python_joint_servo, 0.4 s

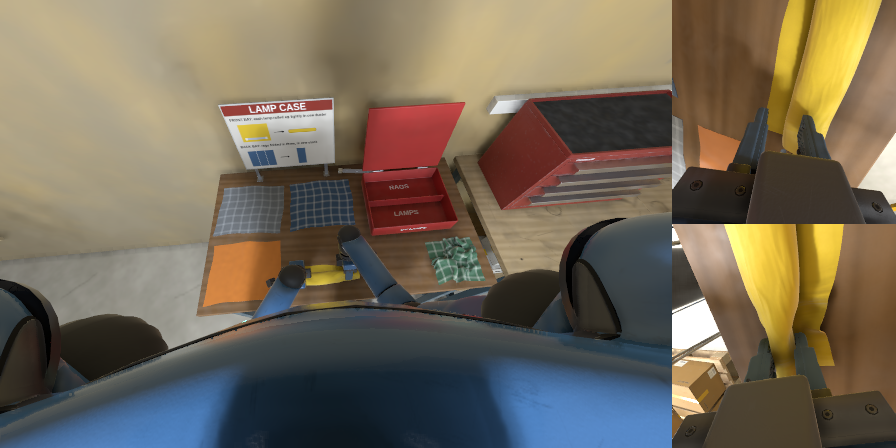R joints -23 -1 83 8 -100 -67, 320 -79 24, -32 0 -95, 95 0 -32, 24. L joints -31 -22 107 -10 -69 -57, 336 105 53, 32 0 -95, -95 -1 -32, 34. Torso joints 834. Base. Head -6 63. Camera 93 -6 920, 45 -5 -89, -10 -99 0
right.servo_j([-0.409, -0.017, 1.454, 0.135, -1.737, -1.163])
right.gripper.move(0.024)
left.servo_j([-0.537, -0.377, 1.867, -0.174, -1.210, -0.990])
left.gripper.move(0.034)
torso.move(0.834)
base.move(0.000, 0.000, 0.000)
head.move(-0.102, 1.098)

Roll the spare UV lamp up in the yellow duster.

right.servo_j([-0.482, -0.152, 1.616, 0.052, -1.559, -1.096])
right.gripper.move(0.020)
left.servo_j([-0.430, -0.222, 1.790, -0.043, -1.477, -1.135])
left.gripper.move(0.028)
